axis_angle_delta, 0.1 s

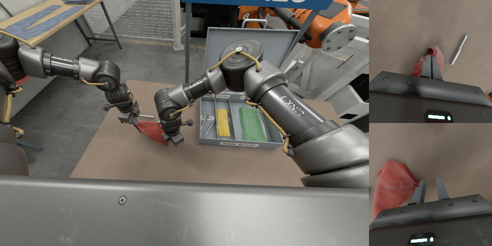R 377 65 894, 0 0 -100, -78 -62 0, 27. L 467 275 927, 0 0 -100, 99 -12 0, 2. Base. Head 2 58. Camera 119 3 1493, 53 2 -85, 4 -100 0

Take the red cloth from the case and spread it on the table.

right position: 0.4 1.2 -0.5; rotation: 0.05 0.00 1.00 9.5; gripper: 2.4
left position: 0.0 0.0 0.0; gripper: 0.0
head: 0.1 0.0
